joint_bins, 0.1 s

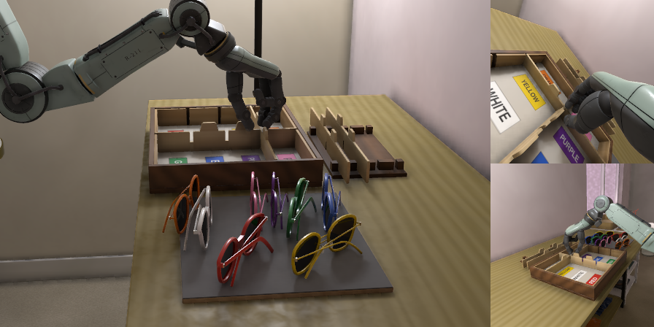R joints 8 14 107 13 -82 -25, 658 -18 77, 10 -7 -99, 94 32 8, 14, tips 19 40 148, 31 73 151, 8 73 150, -14 49 80. Torso joints 601. Base. Camera 426 -1301 467, 15 93 -35, 99 -16 0

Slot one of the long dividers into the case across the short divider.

128 133 129 127 123 133 32 128 128 128 128 127 128 128 128 128 128 128 128 128 128 128 128
